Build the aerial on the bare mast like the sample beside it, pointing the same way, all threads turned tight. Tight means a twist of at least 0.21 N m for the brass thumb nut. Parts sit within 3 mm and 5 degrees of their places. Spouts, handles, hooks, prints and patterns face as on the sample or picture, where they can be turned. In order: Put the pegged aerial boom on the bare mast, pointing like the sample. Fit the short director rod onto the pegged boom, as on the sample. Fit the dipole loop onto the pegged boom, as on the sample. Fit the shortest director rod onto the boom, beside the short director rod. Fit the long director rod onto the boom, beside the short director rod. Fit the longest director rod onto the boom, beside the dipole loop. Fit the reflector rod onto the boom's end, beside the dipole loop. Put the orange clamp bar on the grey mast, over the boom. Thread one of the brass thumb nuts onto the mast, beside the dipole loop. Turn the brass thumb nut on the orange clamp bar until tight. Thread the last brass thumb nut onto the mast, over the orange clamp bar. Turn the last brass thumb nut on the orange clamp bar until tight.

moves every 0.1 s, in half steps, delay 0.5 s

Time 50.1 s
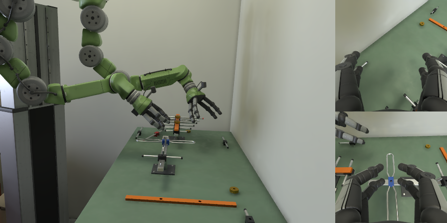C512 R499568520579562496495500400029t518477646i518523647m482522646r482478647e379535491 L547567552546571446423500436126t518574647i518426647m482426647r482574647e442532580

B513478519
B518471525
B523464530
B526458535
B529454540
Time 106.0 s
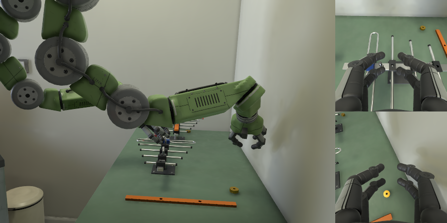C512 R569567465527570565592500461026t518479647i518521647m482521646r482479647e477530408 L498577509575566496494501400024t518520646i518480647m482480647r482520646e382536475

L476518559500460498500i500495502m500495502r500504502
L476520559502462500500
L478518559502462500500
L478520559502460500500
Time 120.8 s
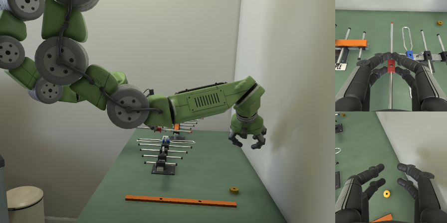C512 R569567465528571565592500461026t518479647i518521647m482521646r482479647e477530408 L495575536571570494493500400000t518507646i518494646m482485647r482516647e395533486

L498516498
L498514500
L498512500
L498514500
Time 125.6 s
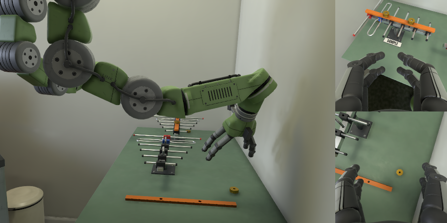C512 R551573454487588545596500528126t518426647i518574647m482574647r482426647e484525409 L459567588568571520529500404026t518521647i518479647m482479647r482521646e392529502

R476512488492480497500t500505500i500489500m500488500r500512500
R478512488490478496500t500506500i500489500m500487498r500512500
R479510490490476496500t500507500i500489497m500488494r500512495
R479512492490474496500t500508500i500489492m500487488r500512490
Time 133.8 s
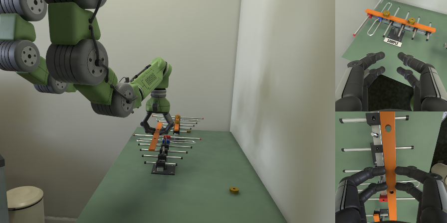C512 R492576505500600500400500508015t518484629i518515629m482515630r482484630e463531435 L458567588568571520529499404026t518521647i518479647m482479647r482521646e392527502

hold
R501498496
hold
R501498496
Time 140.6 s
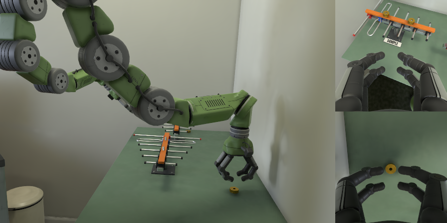C512 R559599457500600500401500484026t518479631i518521631m482521631r482479630e490532423 L459567588568571520529500404026t518521647i518479647m482479647r482521646e392527502

R500532498t500503500i500497500m500497500r500502501
R498524498t500505500i500495500m500495500r500504501
R498516498t500505500i500495500m500495500r500505500
Ri500495500m500495500r500505500
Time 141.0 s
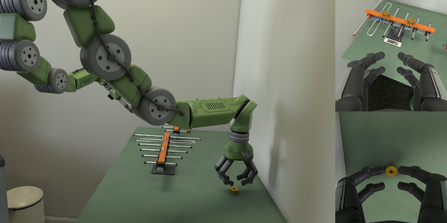C512 R560604457500600500401500484026t518479631i518521631m482521631r482479630e491532423 L459567588568571520529500404026t518521647i518479647m482479647r482521646e392527502

Rt500503500i500495500m500495500r500505500
R498498500i500495500m500495500r500505500
R498500500t500503500i500494500m500495500r500505500
Rt500504500i500494500m500495500r500505500
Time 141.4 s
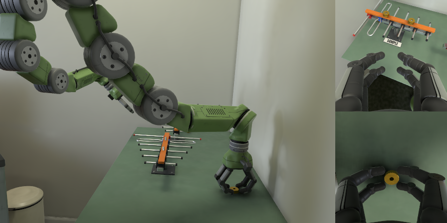C512 R560610457500600500401500484019t518483631i518518631m482517631r482481631e492532423 L459567588568571520529500404026t518521647i518479647m482479647r482521646e392527502

Rt500504500i500500499m500499500r500500499
Rt500500499i500498498m500498499r500503498
Rt500501498i500494496m500495497r500506496
R498496498t500503497i500491495m500492495r500509495
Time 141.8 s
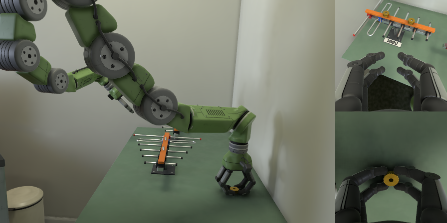C512 R560611457500600500401500484010t518486631i518512631m482512631r482487631e492532423 L459567588568571520529500404026t518521647i518479647m482479647r482521646e392527502

R498488498r500508496
R498478500t500505498i500493497m500493497r500508497
R493460503500498500500
R486444512502496500500i500493497
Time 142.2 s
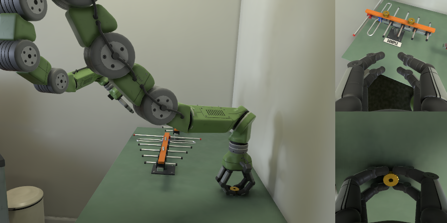C512 R560611457500600500401500484006t518488631i518510631m482510631r482489631e492532424 L459567588568571520529500404026t518521647i518479647m482479647r482521646e392527502

R467436527500490500500
R448436544500482500500m500493496
R435444558500474502500
R428454565500470502500
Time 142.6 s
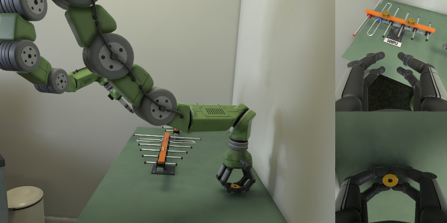C512 R560608457500600500401500483002t518489630i518508630m482507629r482491630e492532423 L459567588568571520529500404026t518521647i518479647m482479647r482521646e392527502

R424462568500468502500
R424466568500468502500
R424470568502468502500
R421472570502468502500
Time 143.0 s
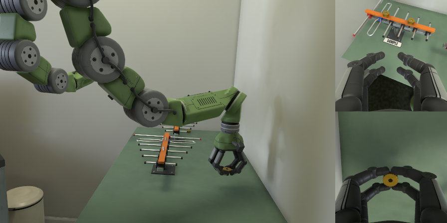C512 R552595465501600500404501474002t519490630i518508630m482507630r482491630e486533424 L459567588568571520529500404026t518521647i518479647m482479647r482521646e392527502

R421472570500468502500
R421472570500468500500
R424474568500468500500
R424476568502468502500
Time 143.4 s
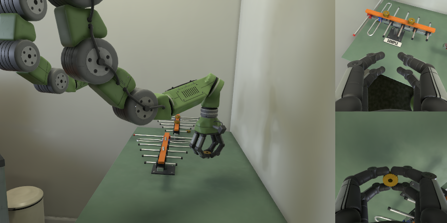C512 R536587479501600500412500452002t519490630i518508630m482507630r482491630e479534427 L459567588568571520529500404026t518521647i518479647m482479647r482521646e392527502

R422478568502470502500
R424480568502474502500
R431482561500480500500
R441488551500488500500
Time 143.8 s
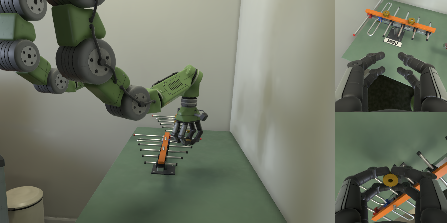C512 R517581497501600500428500430002t519490630i518508630m482507630r482491630e472532435 L458567588568571520529500404026t518521647i518479647m482479647r482521646e392527502

R458492535
R474494522502498502500
R488498508
R498498500502500500500
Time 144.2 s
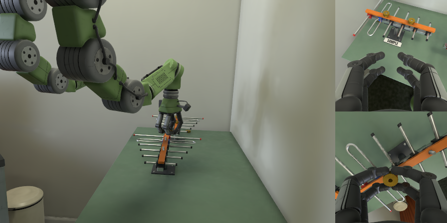C512 R502577510500600500442500419002t519490630i518508630m482507630r482491630e469529441 L458567588568571520529500404026t518521647i518479647m482479647r482521646e392527502

hold
hold
hold
hold
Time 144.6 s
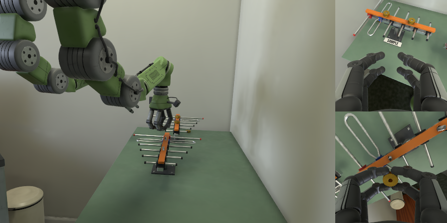C512 R494576518500600500445500416002t519490630i518508630m482507630r482491630e466526447 L458567588568571520529499404026t518521647i518479647m482479647r482521646e392527502

R501498496
hold
hold
R501498496
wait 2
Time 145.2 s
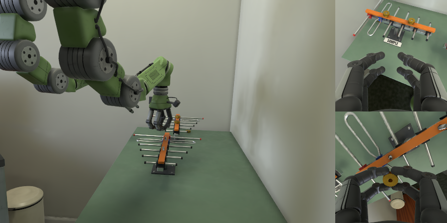C512 R494576517500600500445500416002t519490630i518508630m482507630r482491630e466527446 L458567588568571520529499404026t518521647i518479647m482479647r482521646e392527502

R505498495
R512498490t500505497i500493497
R521500481
R526504478
R524510480
R517514485498500500500
R508516491
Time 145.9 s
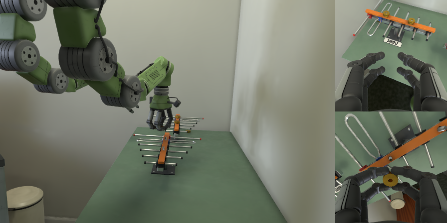C512 R495576517500600500445500416002t519490630i518508630m482507630r482491630e467527446 L458567588568571520529499404026t518521647i518479647m482479647r482521646e392527502

R501516496
R498514498
R500512498
R500512498
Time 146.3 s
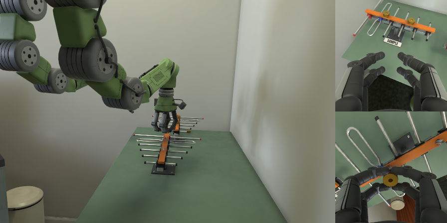C512 R500577513500600500445500416002t519490630i518508630m482507630r482491630e468528444 L458567588568571520529500404026t518521647i518479647m482479647r482521646e392527502

R500512498
R498512498
R499510496
hold
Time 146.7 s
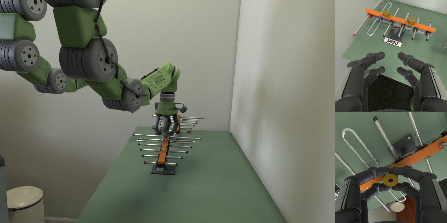C512 R501581513500600499445499416002t519490630i518507630m482507630r482491630e468529444 L458567588568571520529499404026t518521647i518479647m482479647r482521646e392527502

hold
R501500496500546500500i500493496m500492496r500508496
R501500496500592500500t500505497i500492496m500491495r500509495
R501500496500610500500
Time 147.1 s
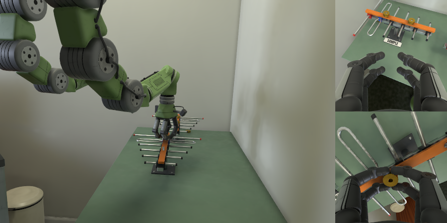C512 R501584513500600499445499416000t519490630i518507630m482507630r482491630e468529443 L458567588568571520529499404026t518521647i518479647m482479647r482521646e392527502

R501500496500612498500
R501500496500612498500
R501500494500612500500
R501500494502612500500
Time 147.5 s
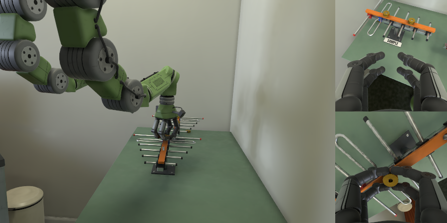C512 R501584513500600500428499431000t519490629i518507630m482507630r482492630e468529443 L458567588568571520529499404026t518521647i518479647m482479647r482521646e392527502

R501500494500612500500
R499500494500612500500t500506497i500490494m500490495r500510495e502494502
R499500494500612500500
R499500494502610500500
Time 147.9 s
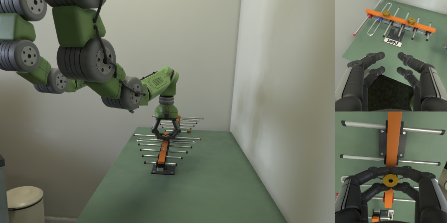C512 R501584513500600500400500507000t519490629i518506630m482507630r482492630e468527443 L458567588568571520529499404026t518521647i518479647m482479647r482521646e392527502

R499500494502610500500
R499500494500612500500
R499500494500612500500
R499500494500612500500e502492500
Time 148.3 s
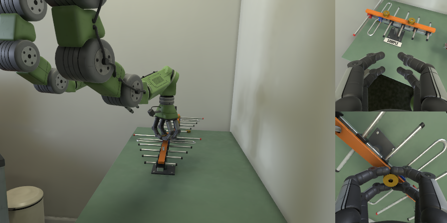C512 R501584513500600500438501579000t519491629i518506630m482507630r482492630e468525443 L458567588568571520529499404026t518521647i518479647m482479647r482521646e392527502

R499498494500612500500
R499498494500612500500
R499500494502612500500
R499500494502612500500
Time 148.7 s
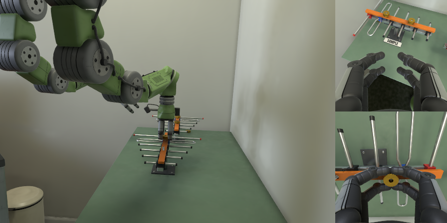C512 R501584513500600500516500599000t519491629i518506630m482508630r482493630e468523443 L458567588568571520529499404026t518521647i518479647m482479647r482521646e392527502

R499498494500610500500m500489494e502492502
R499500494500610500500t500502498i500495496m500494496r500505496
R499500496500612500500t500496500i500504499m500504499r500496499
R497498495500612500500t500491502i500511501m500510501r500490501
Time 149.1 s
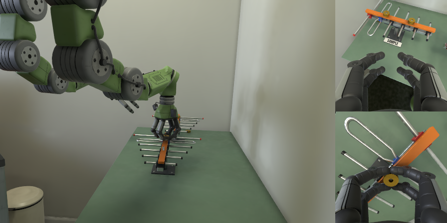C512 R501584513500600499584500554000t519491629i518506630m482507630r482493630e468521443 L458567588568571520529499404026t518521647i518479647m482479647r482521646e392527502

R497498495500596500500t500491502i500511501m500511501r500490501
R499498496500518500500i500510501m500509501r500491501
R500500498502436500500t500498499m500503500r500496500e500514500 Le502498502
R500498498502396500500t500500499i500501500r500499500
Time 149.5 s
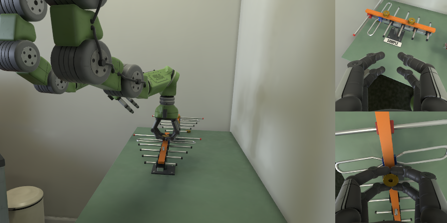C512 R501585513500600500597500474000t519490629i518507630m482508630r482492630e468519443 L458567588568571520529499404026t518521647i518479647m482479647r482521646e392527502

R501498496500390500500i500499500r500501500
R500498498500390500500
R500500498500388500500
R500498500502390500500
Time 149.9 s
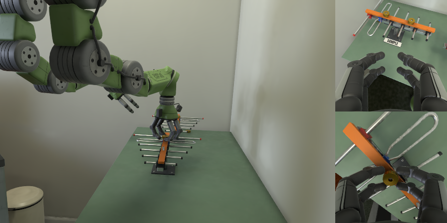C512 R501585513500600499581500441022t519481631i518519631m482519631r482482630e468516443 L458567588568571520529500404026t518521647i518479647m482479647r482521646e392527502

R500498498502390500500
R499498496500390500500
R500498498500388500500
R500500498500388500500
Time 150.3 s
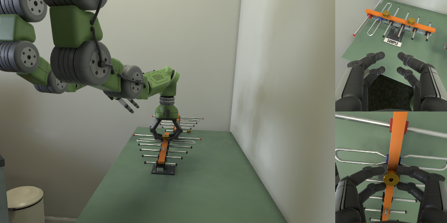C512 R501585513500600499596500529021t519481630i518518631m482518631r482482630e468520443 L458567588568571520529499404026t518521647i518479647m482479647r482521646e392527502

R501500496500390500500
R498498498500390500500
R498498498500390500500
R500498498500388500500
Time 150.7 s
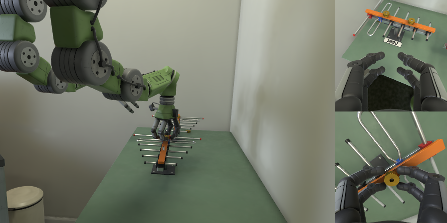C512 R501584513500600500552500585021t519481630i518518631m482518631r482482630e468522443 L458567588568571520529500404026t518521647i518479647m482479647r482521646e392527502

R500498498500388500500
R500498498500390500500
R500498498500390500500
R499500496500390500500
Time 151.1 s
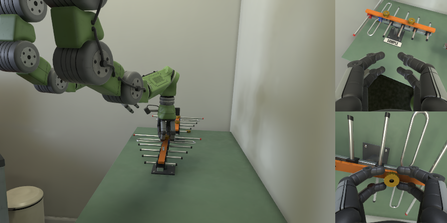C512 R501585513500600500473500596021t519481630i518518631m482518631r482482630e468524443 L458567588568571520529499404026t518521647i518479647m482479647r482521646e392527502

R499500496500390500500t500502500i500497500m500497500r500503500
R500498498500388500500t500505500i500495500m500495500r500505500
R500498498500388500500i500495500m500495500
R500498498500390500500t500504500i500495500m500495500r500505500
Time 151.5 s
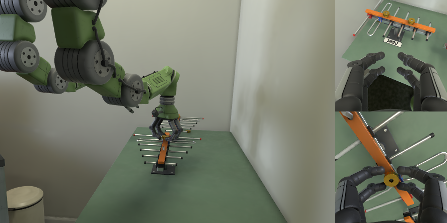C512 R501585513500600500410500544021t519481630i518518631m482518631r482482630e468525443 L458567588568571520529499404026t518521647i518479647m482479647r482521646e392527502

R498498498500398500500t500503500i500495500m500495500r500505500
R499498496500434500500t500503500i500495500m500501500r500505500
Rt500503500i500500499m500502500r500499500
R501500496t500504500i500501500m500502500r500499500
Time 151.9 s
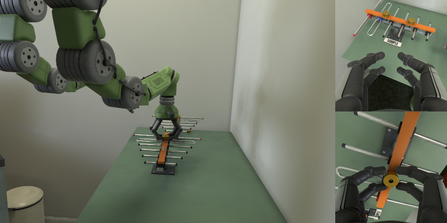C512 R501584513500600500407500464014t519485630i518515631m482515631r482485630e468527443 L458567588568571520529500404026t518521647i518479647m482479647r482521646e392527502

Rt499499500i500499499m500499500r500501499
R500498498502508500500t499501499i500494498m500495498r500506498
R498498498502546500500t500503497i500491496m500491496r500510496
R499498496500588500500t500506496i500489494m500490494r500511494
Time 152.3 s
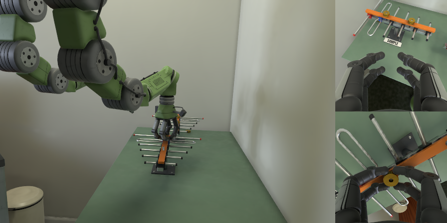C512 R501584513500600499443500418006t519489630i518511631m482512631r482489631e468528443 L458567588568571520529499404026t518521647i518479647m482479647r482521646e392527502

R501498496500608500500i500491495m500492495
R501498496500610500500t500506497m500492496r500510495
R501496496500612500500i500491495m500491496
R501496496500612500500r500509495
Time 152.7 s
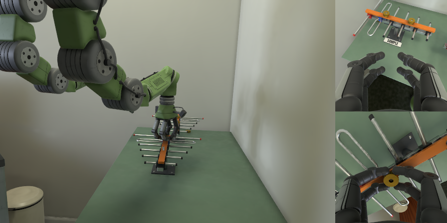C512 R501585513500600500438500421004t518489630i518509630m482511630r482490630e468528443 L458567588568571520529499404026t518521647i518479647m482479647r482521646e392527502

R501496496500612500500t500506497r500510494
R501496496500610500500
R501496496500612500500
R501496496502612500500
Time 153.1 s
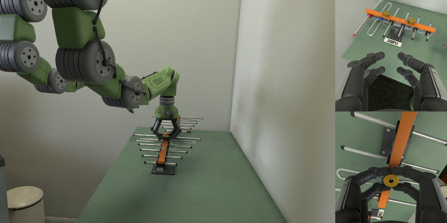C512 R501585513500600500401500488000t518491629i518507629m482509629r482493630e468527443 L458567588568571520529499404026t518521647i518479647m482479647r482521646e392527502

R498496498502612500500
R498496498500612500500
R500496498500612500500
R500496498500610500500
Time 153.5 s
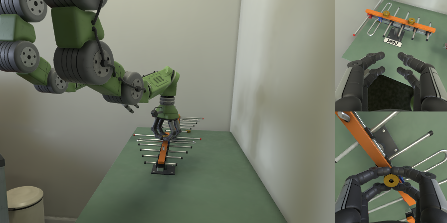C512 R501585513500600499424500565000t519492629i518507629m482509629r482494630e468524443 L458567588568571520529499404026t518521647i518479647m482479647r482521646e392527502

R501496496500610500500
R501496496500612500500
R501496496500612498500
R501496496500612498500
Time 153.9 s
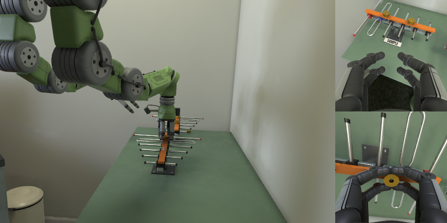C512 R501585513500600500498500600000t519492629i518507629m482508629r482494629e468521443 L458567588568571520529499404026t518521647i518479647m482479647r482521646e392527502

R501496496500612500500
R501496496500612500500t500505497i500491495m500491495r500509495
R501496496500610500500t500502498i500495497m500495497r500504497
R501496496502610500500t500495501i500505500m500504500r500495500
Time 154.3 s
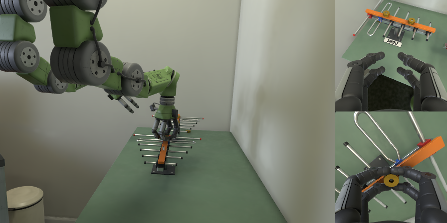C512 R501585513500600499573501569000t519492629i518506629m482508629r482494629e468518443 L458567588568571520529499404026t518521647i518479647m482479647r482521646e392527502

R501496496500612498500t500490501i500511501m500509501r500489501
R499496496500596500500t500491501i500512501m500510501r500490500
R498498498500520500500t500493500i500510501r500491500
R498500498500438500500t500498500i500504500r500496500
